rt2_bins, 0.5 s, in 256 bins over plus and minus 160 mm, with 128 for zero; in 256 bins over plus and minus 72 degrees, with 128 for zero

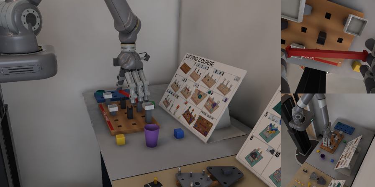R 439 11 945, 0 0 -100, 23 -97 0, 152, tips 0 -93 176, 30 79 179, 0 86 177, -30 82 179. Base. Camera 165 -952 1282, 30 90 -32, 95 -32 -1

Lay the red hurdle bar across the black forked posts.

0 131 188 104 128 128 105 19 128 128 128 128 128 128 128 129 128 128 128 128 128 128 128
